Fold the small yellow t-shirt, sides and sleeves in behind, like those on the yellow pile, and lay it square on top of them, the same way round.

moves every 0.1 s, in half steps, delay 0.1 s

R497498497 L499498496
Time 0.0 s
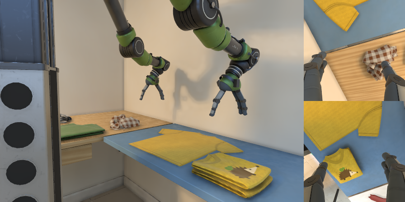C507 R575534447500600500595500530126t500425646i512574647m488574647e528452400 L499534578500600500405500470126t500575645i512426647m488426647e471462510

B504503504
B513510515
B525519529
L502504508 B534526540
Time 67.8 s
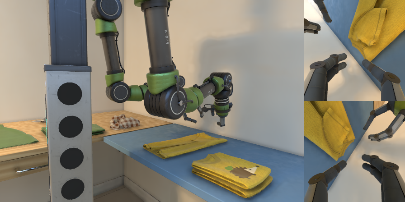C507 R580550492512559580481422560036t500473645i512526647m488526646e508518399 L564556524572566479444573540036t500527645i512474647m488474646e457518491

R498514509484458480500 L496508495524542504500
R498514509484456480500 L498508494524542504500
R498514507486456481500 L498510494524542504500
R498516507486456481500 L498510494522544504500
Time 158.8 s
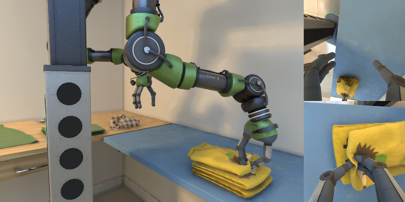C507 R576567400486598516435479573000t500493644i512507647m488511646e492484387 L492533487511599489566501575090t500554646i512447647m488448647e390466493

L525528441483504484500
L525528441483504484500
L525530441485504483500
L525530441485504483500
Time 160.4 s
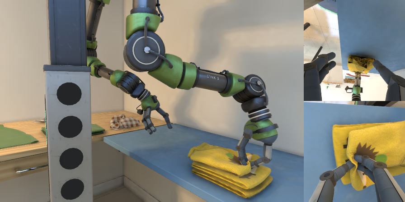C507 R576567400486598516435479573000t500493644i512507647m488511646e492484387 L509553451541580456572502570090t500554646i512447647m488448647e410473512

L519530449486502485500
L517530450486502485500
L518528451485502483500
L518528453486502485500
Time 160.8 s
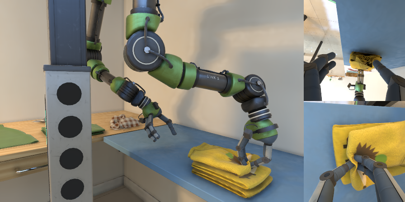C507 R576567400486598516435479573000t500493644i512507647m488511646e492484387 L512557443547572449572501569090t500554646i512447647m488448647e417476511

L517528456486502485500
L516526460488502487500
L511522466489502489500
L510518470491502490500
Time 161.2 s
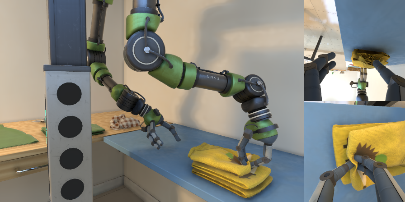C507 R576567400486598516435479573000t500493644i512507647m488511646e492484387 L515562436552564444573501568090t500554646i512447647m488448647e423479508

L508516475492502492500
L506512478494502493500
L504510484495500495500
L503506487497500497500
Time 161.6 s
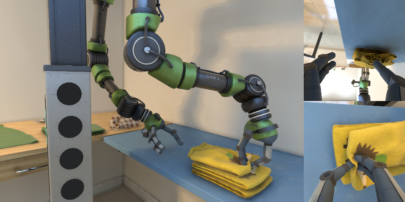C507 R576567400486598516435479573000t500493644i512507647m488511646e492484387 L517564432554559440574500568090t500554646i512447647m488448647e427480505

hold
L501502496
hold
hold
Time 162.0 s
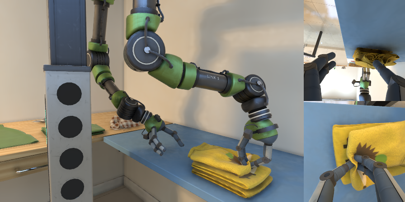C507 R576567400486598516435479573000t500493644i512507647m488511646e492484387 L517565431555558440574500568090t500554646i512447647m488448647e428481504

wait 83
L499500498499500498500
hold
L501502496498500499500
L503504495498500499500
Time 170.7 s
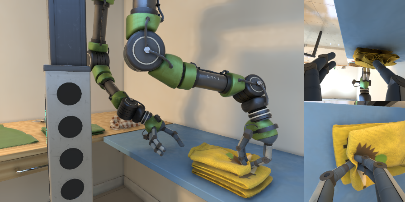C507 R576567400486598516435479573000t500493644i512507647m488511646e492484387 L517565430555557440574500568090t500554646i512447647m488448647e429481504

L506506492498500499500
L507506490497500497500
L509508487497500497500
L508510485495500497500
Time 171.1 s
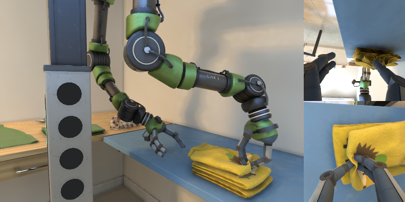C507 R576567400486598516435479573000t500493644i512507647m488511646e492484387 L519566429556556439574500568090t500554646i512447647m488448647e430481503

L510510485495500495500
L510510485
L512510484496500495500
L510510485496500495500
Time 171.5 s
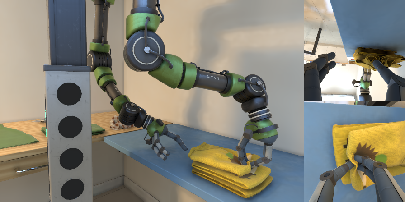C507 R576567400486598516435479573000t500493644i512507647m488511646e492484387 L520568427557553437574500568090t500554646i512447647m488448647e432482500

L510510485
L510508485497500497500
L510508485
L510508485
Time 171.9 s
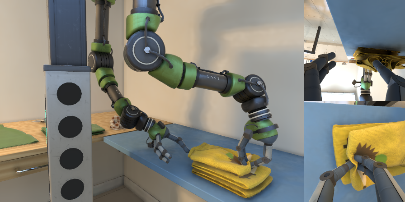C507 R576567400486598516435479573000t500493644i512507647m488511646e492484387 L522569424558551436574500568090t500554646i512447647m488448647e435483497

L510508485
L508508485
L510504483
L510504485
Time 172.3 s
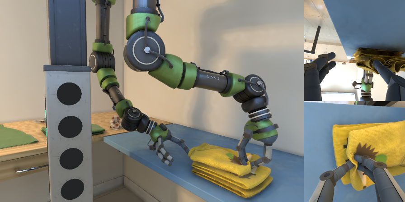C507 R576567400486598516435479573000t500493644i512507647m488511646e492484387 L524570422559550436574500568090t500554646i512447647m488448647e437484494

L510504485
L508504485
L509502487
L507502490
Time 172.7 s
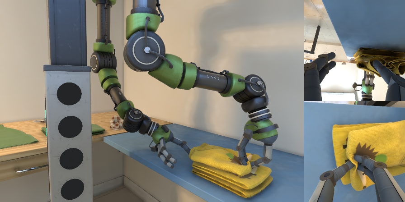C507 R576567400486598516435479573000t500493644i512507647m488511646e492484387 L526571420559550436574500568090t500554646i512447647m488448647e440484491

L506502490
L506500492
L504500493
hold
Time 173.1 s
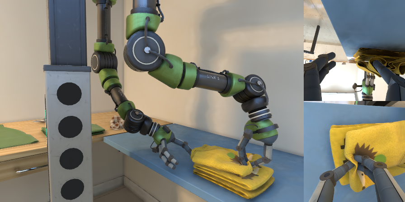C507 R576567400486598516435479573000t500493644i512507647m488511646e492484387 L527571418559550437573500568090t500554646i512447647m488448647e441484490

L501500496
hold
hold
hold
hold
hold
hold
hold
hold
hold
Lt500499500
hold
hold
hold
hold
L499500498
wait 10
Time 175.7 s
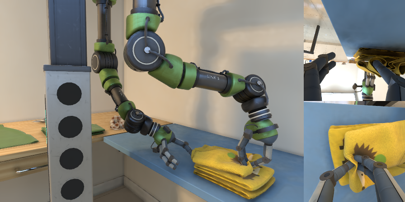C507 R576567400486598516435479573000t500493644i512507647m488511646e492484387 L527571418559550437573500568090t500554646i512447647m488448647e441484489

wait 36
Lt500500501
hold
hold
hold
hold
Lt500499500
hold
L499498498
L499496498t500500499
L499494498
L499494498
L499494498
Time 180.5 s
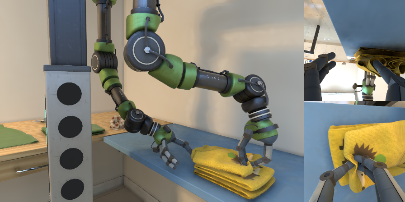C507 R576567400486598516435479573000t500493644i512507647m488511646e492484387 L527571418559550436573500568090t500554645i512447647m488448647e441484489

hold
L499496496
L499496496
L498496494
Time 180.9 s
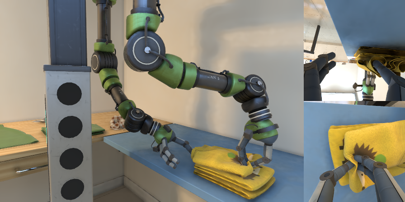C507 R576567400486598516435479573000t500493644i512507647m488511646e492484387 L528570417558550436574500568090t500554645i512447647m488448647e441484490

L500496492
L500496492
L499498490
L497498490
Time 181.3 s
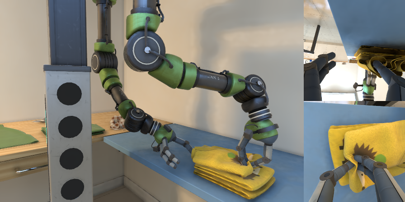C507 R576567400486598516435479573000t500493644i512507647m488511646e492484387 L528570416559550436574500568090t500554645i512447647m488448647e441484489

L497500490
L498500492
L498500492
L496498493
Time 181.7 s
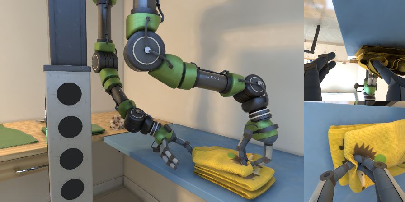C507 R576567400486598516435479573000t500493644i512507647m488511646e492484387 L528570415559550436574500568090t500554645i512447647m488448647e442484489

L496498493
L494498493
L493500491
L493500491
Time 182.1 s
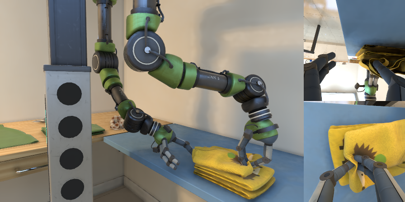C507 R576567400486598516435479573000t500493644i512507647m488511646e492484387 L527570414559550436574500568090t500554645i512447647m488448647e442484488

L492500492
L492500492
L490500493
L492498492
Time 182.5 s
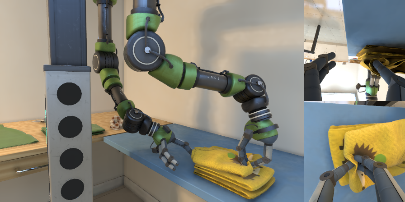C507 R576567400486598516435479573000t500493644i512507647m488511646e492484387 L526570412559550436574500568090t500554645i512447647m488448647e443484488

L492498494
L493498496
L493500496
hold
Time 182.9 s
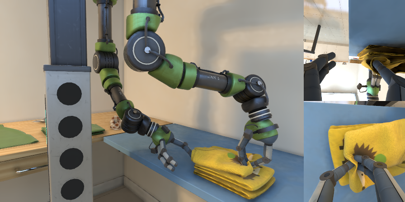C507 R576567400486598516435479573000t500493644i512507647m488511646e492484387 L525570411559550436574500568090t500554645i512447647m488448647e443484488

L495500497
hold
hold
hold
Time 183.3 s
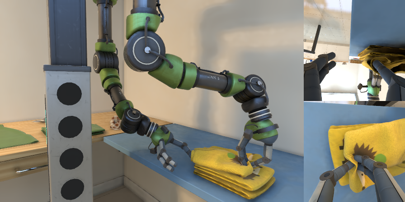C507 R576567400486598516435479573000t500493644i512507647m488511646e492484387 L525570411558550436574500568090t500554645i512447647m488448647e443484488

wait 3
L496498499
L495498497
hold
L495500495
L494500493
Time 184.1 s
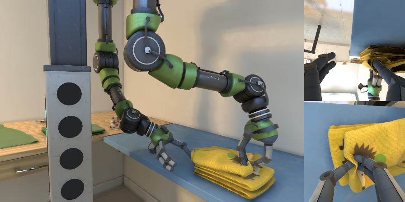C507 R576567400486598516435479573000t500493644i512507647m488511646e492484387 L524570410558550436574500568090t500554645i512447647m488448647e443484488

L492500494
L492500492
L492500492
L492500492
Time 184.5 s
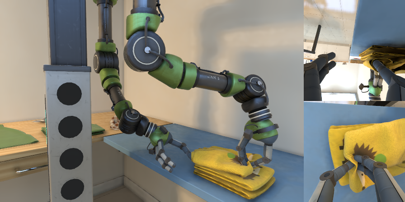C507 R576567400486598516435479573000t500493644i512507647m488511646e492484387 L523570409559550436574500568090t500554645i512447647m488448647e443484487

L492500494
L492498494
L492498492
L492498492
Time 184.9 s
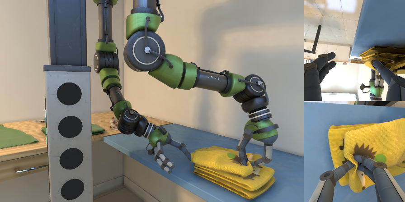C507 R576567400486598516435479573000t500493644i512507647m488511646e492484387 L522570408559550436574500568090t500554645i512447647m488448647e444484487

L492500492
L492500492
L492500492
L492500494
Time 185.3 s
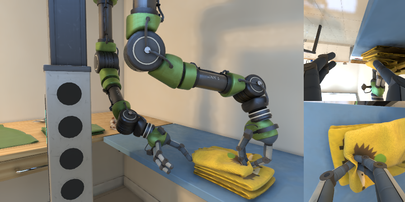C507 R576567400486598516435479573000t500493644i512507647m488511646e492484387 L521570407558550436574500568090t500554645i512447647m488448647e444484487

L492500494
L492500494
L494500493
L494498493
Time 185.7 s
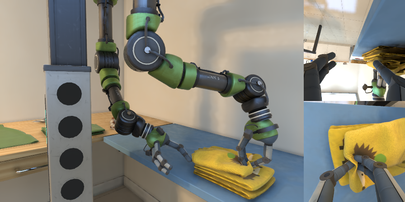C507 R576567400486598516435479573000t500493644i512507647m488511646e492484387 L520570406559550436574500568090t500554645i512447647m488448647e444484486

hold
hold
L498500499
hold
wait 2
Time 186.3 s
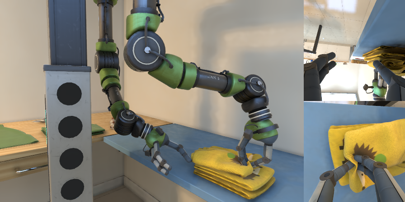C507 R576567400486598516435479573000t500493644i512507647m488511646e492484387 L520570405558550436574500568090t500554645i512447647m488448647e445484486

L496498501
L493498504
L490496507
L486496510
L483496513
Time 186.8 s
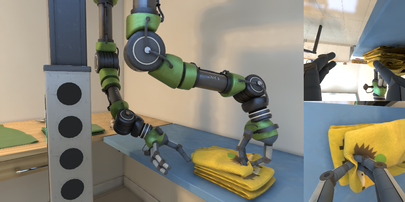C507 R576567400486598516435479573000t500493644i512507647m488511646e492484387 L519570406558550436574500568090t500554645i512447647m488448647e444484486

L480494516
L479492521
R499498498 L479490522
L478490527
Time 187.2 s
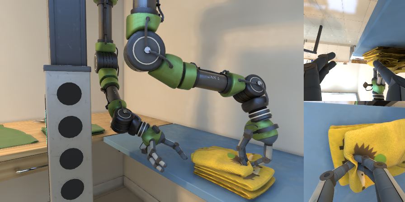C507 R576567400486598516435479573000t500493644i512507647m488511646e492484387 L516569408558550436574500568090t500554645i512447647m488448647e443484490

R501500498 L480490526
R503500495 L481490530
R505500495 L486488531502500501500
R505498495502500499500 L489488534503500503500
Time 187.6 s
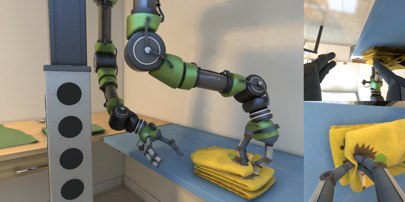C507 R576567399486598516435479573000t500493644i512507647m488511646e492484387 L513567413558550436574500568090t500554645i512447647m488448647e440484495

R505498495 L491486534505500505500
R506500492502500501500 L489484536506500507500
R506500492 L491482536506500507500
R507500494 L492482538506500507500
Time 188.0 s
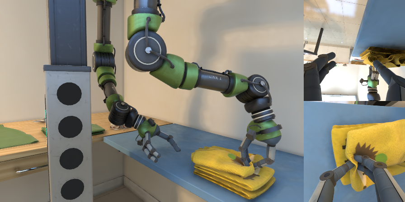C507 R577567398485597517436478573000t500493644i512507647m488511646e493484387 L512565419557554438574500568090t500554645i512447647m488448647e437483501

R507498494 L494484539505500505500
R507498494 L496482538505500505500
R504498493 L497482540507500504500
R504500493501500502500 L499478542507500504500
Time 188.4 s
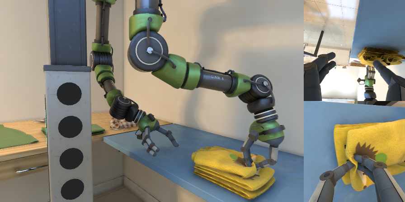C507 R579567397485597517436477573000t500493644i512507647m488511646e494484387 L511562425555558440574501568090t500554645i512447647m488448647e433481507

R504500493 L500480544507500504500
R506500492 L501480541505500505500
R504500493 L503480539505500505500
R505500495502500499500 L501482535504500505500
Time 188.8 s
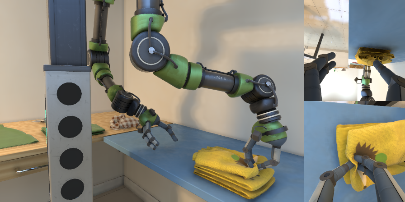C507 R580567396484597517436476573000t500493644i512507647m488511646e495484388 L511559432553562442574500567090t500554645i512447647m488448647e427479511

R505500495 L502484529503500503500
L502490522
L502492516502500501500
hold
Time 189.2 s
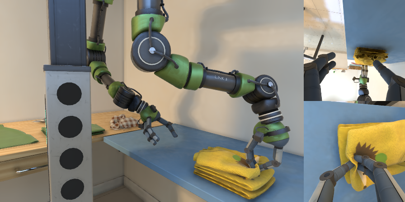C507 R580567396484597518436476573000t500493644i512507647m488511646e496484388 L512557436552564443574500567090t500554645i512447647m488448647e422477513

hold
R499498498
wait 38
Rt500507496i500493496m500493497
Rt500493500i500507499m500506499
Rt500479501i500520500m500517500
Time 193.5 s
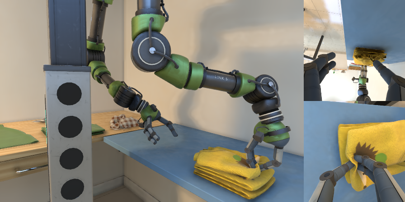C507 R580567395484597518436476573000t500493644i512507647m488511646e496484388 L512557437551564443574500567090t500554645i512447647m488448647e421477512

Rt500476502i500522501m500519501
Rt500482501i500517501m500515501
Rt500492500m500507500
hold
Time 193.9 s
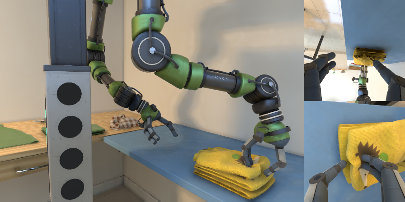C507 R580567395484597518436476573040t500471646i512527647m488528647e496484388 L512557437551564443574500567090t500554645i512447647m488448647e421477512

hold
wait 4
R499500498501500502500
hold
R501498498
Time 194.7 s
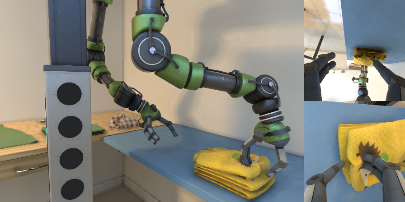C507 R580567395484597518436476573045t500468645i512530647m488530646e496484388 L512557437551564443574500567090t500554645i512447647m488448647e421477512

R501498498
R503496495502500501500
R503496495
R503494495
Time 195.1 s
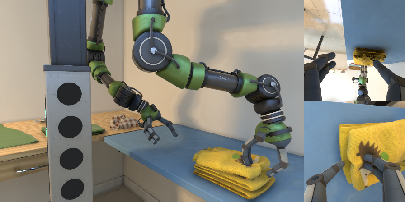C507 R581567395483597519436475573045t500468645i512531647m488530646e497484388 L512557437551564443574500567090t500554645i512447647m488448647e421477512

R503494495502500501500
R503494495
R503492495502500501500
R502490493
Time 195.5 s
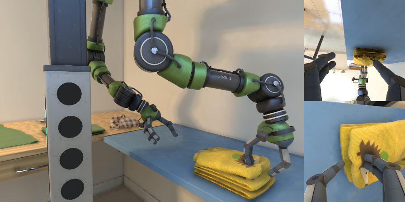C507 R582566394482596520436473572045t500468645i512531647m488530646e498484388 L512557437551564443574500567090t500554645i512447647m488448647e421477512

R502488493
R504486493
R505484495
R503482495
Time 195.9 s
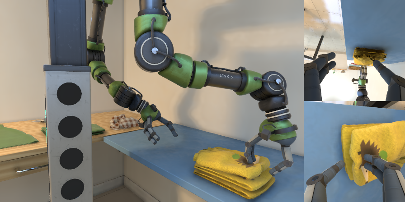C507 R582564393482596521436473572045t500468645i512531647m488530646e498484388 L512557437551564443574500567090t500554645i512447647m488448647e421477512

R501480496
R499478498
R498476501498500499500
R497476503495500497500
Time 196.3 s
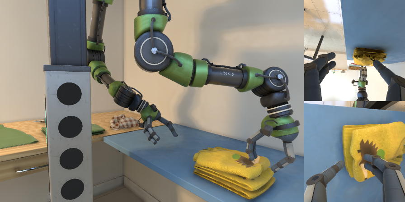C507 R583561393482596520436473572045t500468645i512531647m488530646e498484388 L512557437551564443574500567090t500554645i512447647m488448647e421477512

R497476505495500495500
R496476507494500493500
R495474512494500493500
R494472514494500493500
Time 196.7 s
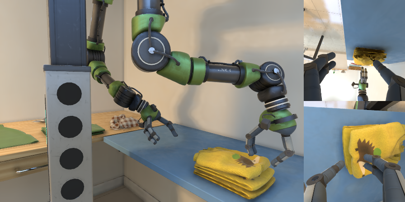C507 R583557394484597517436477573045t500468645i512531647m488530646e496484388 L512557437551564443574500567090t500554645i512447647m488448647e421477512

R492472517494500493500
R490474517495500495500
R492474517495500495500
R492476517495500495500
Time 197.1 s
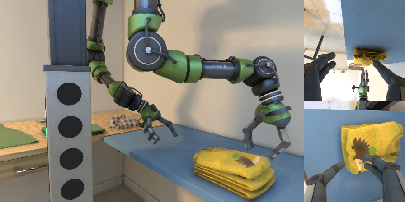C507 R582553396488598514435481574045t500468645i512531647m488530646e493484387 L512557437551564443574500567090t500554645i512447647m488448647e421477512

R492478515
R494482514497500497500
R495486512
R494488510498500499500
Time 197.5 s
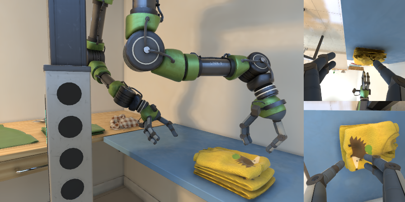C507 R581550399490599512435485574045t500468645i512531647m488530646e491484387 L512557437551564443574500567090t500554645i512447647m488448647e421477512

R496490507498500499500
hold
hold
R498498501
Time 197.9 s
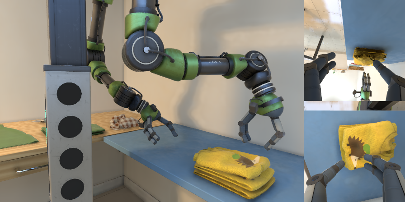C507 R580548400491599510435486574045t500468645i512531647m488530646e491484386 L512557437551564443574500567090t500554645i512447647m488448647e421477512

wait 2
Rt500494500i500506499m500506500 L499498498
R499500502t500486500i500514499m500514500 L501498496
R499500504t500479500i500521500m500522500 L504498491
R500500508498500499500t500475500i500526500m500526500 L505498488
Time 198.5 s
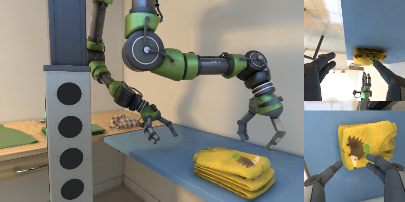C507 R580548400491599510435486574063t500459646i512539647m488539647e491484386 L512557437551564443574500567090t500554645i512447647m488448647e421477512

R499500511t500475500i500525500m500525500 L506498484
R499500511t500481500i500516500m500516500 L507498481
R499502513497500497500i500511499m500511499 L511496478
R500502515 L512496476
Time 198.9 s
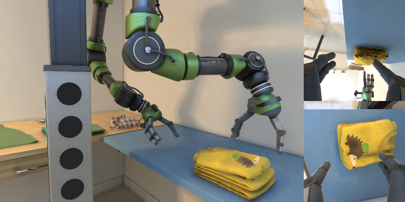C507 R581549402491599509434487574119t500430646i512567647m488567647e491484386 L513556435551564443574500567090t500554645i512447647m488448647e422478511

R499502517497500497500m500503500 L513496473502500501500
R499502519497500497500 L513498471
R498504521497500497500 L516498468
R498506523496500495500 L516498468
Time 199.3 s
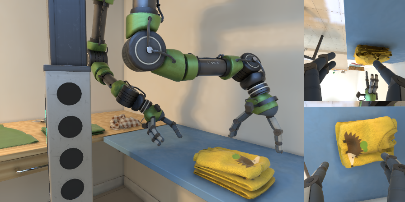C507 R581549405493599507434490575125t500428646i512570646m488571647e492484386 L516556430551565444574500567090t500554645i512447647m488448647e425479509

R498506523495500495500 L519496464
R498506523495500495500 L519496464501500502500
R498506523495500495500 L520496461
R498508523496500495500 L521498463502500501500
